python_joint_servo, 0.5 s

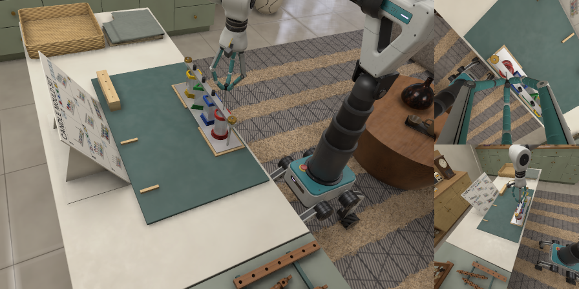R joints 116 26 -121 77 -64 77 -68, 602 -87 1020, 0 0 -100, 35 -94 0, 9, tips 0 -9 199, 11 6 199, -10 6 199. Torso joints 356. Base. Camera 1068 647 1664, -37 -58 -73, -89 44 10
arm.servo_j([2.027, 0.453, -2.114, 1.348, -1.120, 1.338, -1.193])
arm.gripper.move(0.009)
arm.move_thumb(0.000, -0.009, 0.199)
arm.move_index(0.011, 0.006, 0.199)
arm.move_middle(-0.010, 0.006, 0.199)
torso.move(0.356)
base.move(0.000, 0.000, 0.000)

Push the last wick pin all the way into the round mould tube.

arm.servo_j([1.997, 0.450, -2.122, 1.350, -1.138, 1.308, -1.186])
arm.gripper.move(0.000)
arm.move_thumb(0.000, 0.004, 0.195)
arm.move_index(-0.004, -0.003, 0.193)
arm.move_middle(0.006, -0.004, 0.192)
